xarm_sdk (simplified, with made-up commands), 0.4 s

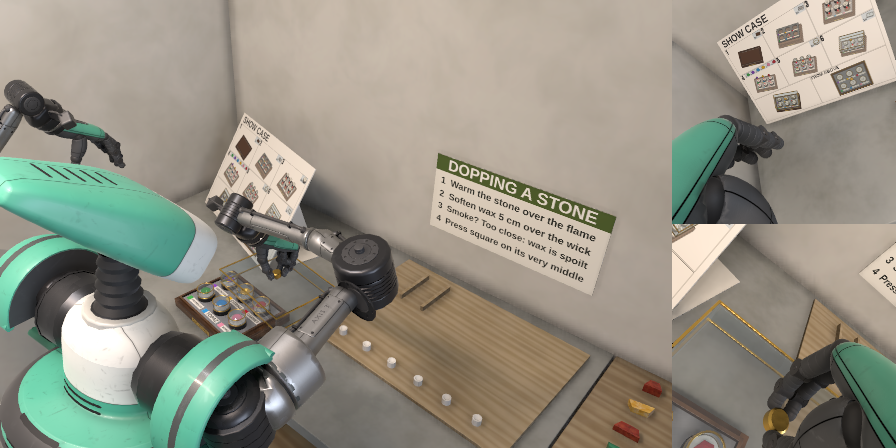R 478 85 138, -1 -1 -100, 98 -19 -1, 15, tips 15 31 124, 24 61 125, 6 60 125, -10 42 56, -22 42 51. L 332 462 325, 0 0 -100, -100 0 0, 96, tips 15 12 123, 21 -106 124, 4 -106 125, -13 -107 122, -28 -104 102. Base. Camera -309 -636 932, 69 49 -53, 59 -81 1
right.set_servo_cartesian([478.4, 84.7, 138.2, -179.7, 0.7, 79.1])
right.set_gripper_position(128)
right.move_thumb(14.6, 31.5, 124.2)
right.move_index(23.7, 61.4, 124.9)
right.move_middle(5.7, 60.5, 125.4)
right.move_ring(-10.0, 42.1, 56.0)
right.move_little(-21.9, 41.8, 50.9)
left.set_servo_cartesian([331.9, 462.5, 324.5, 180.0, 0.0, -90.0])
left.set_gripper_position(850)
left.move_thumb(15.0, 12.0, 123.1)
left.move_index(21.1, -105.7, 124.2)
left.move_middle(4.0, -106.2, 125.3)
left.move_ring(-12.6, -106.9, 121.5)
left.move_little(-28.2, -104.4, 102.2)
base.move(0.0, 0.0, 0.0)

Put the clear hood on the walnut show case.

right.set_servo_cartesian([437.2, 166.8, 132.8, -179.6, 0.2, 79.1])
right.set_gripper_position(0)
right.move_thumb(15.1, 43.7, 120.6)
right.move_index(22.7, 56.2, 123.2)
right.move_middle(5.7, 53.1, 122.6)
right.move_ring(-10.1, 42.3, 55.9)
right.move_little(-21.3, 41.4, 51.2)
left.set_servo_cartesian([331.4, 462.6, 324.7, 180.0, -0.1, -90.0])
base.move(0.0, -0.1, 0.0)
